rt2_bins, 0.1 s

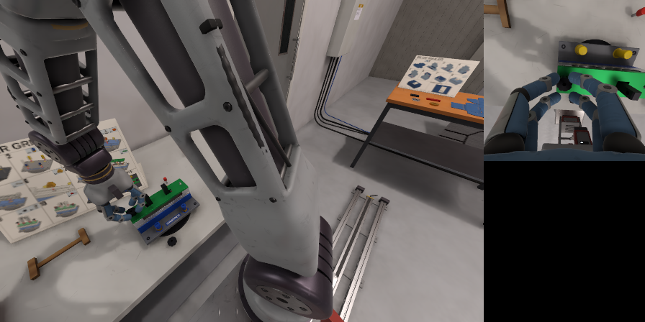R 688 158 133, 3 -1 -100, 12 -99 1, 12, tips 18 -14 147, 18 14 147, -18 15 147, -18 -14 146. Base. Camera 258 129 564, 51 -54 -66, -73 -69 0

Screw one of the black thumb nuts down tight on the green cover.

0 128 128 128 127 128 174 230 128 128 128 128 128 128 128 128 128 128 128 128 128 128 128
